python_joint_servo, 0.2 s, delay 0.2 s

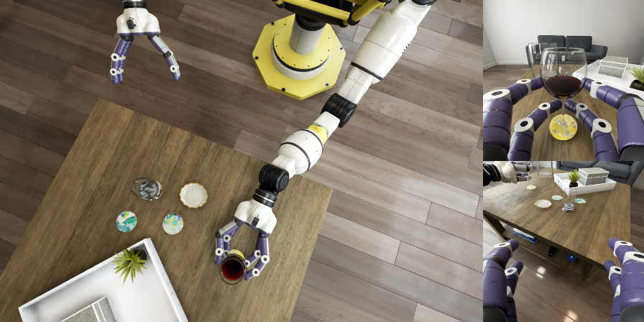R joints 17 63 26 132 -104 73 -86, 711 -529 613, 75 32 -58, 44 -90 7, 202, tips 29 -117 235, 29 116 235, -29 116 235, -29 -116 235. L joints 70 -10 -20 60 -22 -37 121, 1256 51 581, 99 -8 -14, -9 -100 0, 84, tips 29 54 234, 29 -55 234, -29 -15 234, -29 15 235. Torso joints 130. Camera 1098 26 1592, -19 -8 -98, -35 94 -1
right.servo_j([0.298, 1.107, 0.449, 2.296, -1.812, 1.281, -1.495])
right.gripper.move(0.202)
right.move_thumb(0.029, -0.117, 0.235)
right.move_index(0.029, 0.116, 0.235)
right.move_middle(-0.029, 0.116, 0.235)
right.move_ring(-0.029, -0.116, 0.235)
left.servo_j([1.222, -0.169, -0.353, 1.039, -0.377, -0.641, 2.105])
left.gripper.move(0.084)
left.move_thumb(0.029, 0.054, 0.234)
left.move_index(0.029, -0.055, 0.234)
left.move_middle(-0.029, -0.015, 0.234)
left.move_ring(-0.029, 0.015, 0.235)
torso.move(0.130)

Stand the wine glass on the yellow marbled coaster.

left.servo_j([1.223, -0.169, -0.353, 1.038, -0.377, -0.642, 2.105])
left.gripper.move(0.123)
left.move_thumb(0.029, 0.080, 0.234)
left.move_index(0.029, -0.081, 0.234)
left.move_middle(-0.029, -0.055, 0.234)
left.move_ring(-0.029, 0.055, 0.235)
